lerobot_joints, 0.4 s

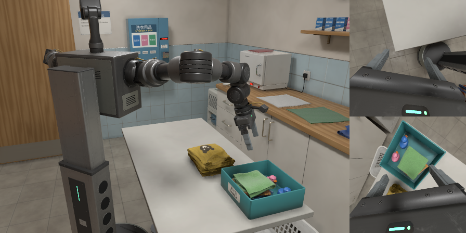R joints 69 128 -82 119 -68 -10 -10, 125 -720 1061, 10 -31 -95, -99 -5 -9, 108. L joints 96 63 -116 126 -43 -6 76, 437 276 981, 20 -43 -88, -94 -35 -3, 95. Torso joints 820. Base. Camera -912 -930 1533, 83 45 -34, 47 -88 -2
{"right_j1.pos": 68.9, "right_j2.pos": 128.1, "right_j3.pos": -81.7, "right_j4.pos": 118.5, "right_j5.pos": -68.3, "right_j6.pos": -9.9, "right_j7.pos": -10.0, "right_grip.pos": 98, "left_j1.pos": 95.7, "left_j2.pos": 63.5, "left_j3.pos": -116.4, "left_j4.pos": 126.0, "left_j5.pos": -42.7, "left_j6.pos": -6.4, "left_j7.pos": 76.2, "left_grip.pos": 86, "t1.pos": 820.2, "forward.pos": 0.0, "left.pos": 0.0, "turn_left.pos": 0.0}

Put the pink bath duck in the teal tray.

{"right_j1.pos": 68.1, "right_j2.pos": 135.4, "right_j3.pos": -79.1, "right_j4.pos": 128.7, "right_j5.pos": -69.2, "right_j6.pos": -9.5, "right_j7.pos": -1.7, "right_grip.pos": 98, "left_j1.pos": 95.7, "left_j2.pos": 63.4, "left_j3.pos": -116.3, "left_j4.pos": 125.9, "left_j5.pos": -42.8, "left_j6.pos": -6.4, "left_j7.pos": 76.2, "left_grip.pos": 95, "t1.pos": 819.7, "forward.pos": 0.0, "left.pos": 0.0, "turn_left.pos": 0.0}
